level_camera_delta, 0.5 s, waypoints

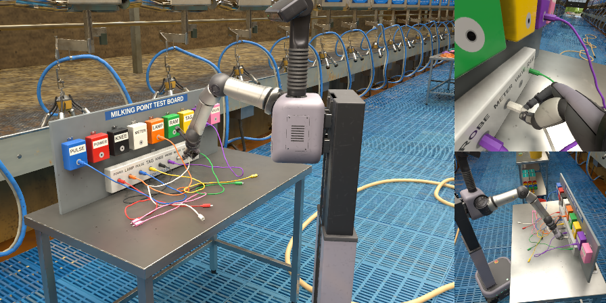R -201 652 1997, -60 77 24, 58 20 79, 0, tips 11 31 104, 14 44 105, 5 37 53, -8 36 48. Base. Camera 1530, 0 30 95, 100 0 0

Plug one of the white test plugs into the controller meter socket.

R499504503500499502500t504517493i503482491m500500500r500500500 B501500501
